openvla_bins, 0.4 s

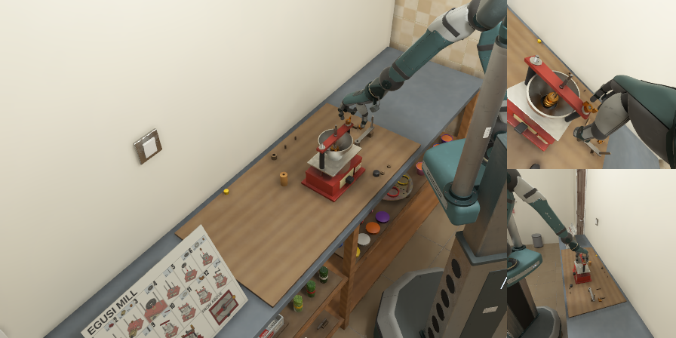R 341 -167 1716, 8 70 71, -79 -39 47, 42, tips 16 8 124, 15 85 125, 6 44 74. Base. Camera 1378, -8 -70 -71

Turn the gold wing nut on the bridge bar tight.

134 127 126 128 129 129 109 128 128 128 128 128 128 128 128 128 128 128 128
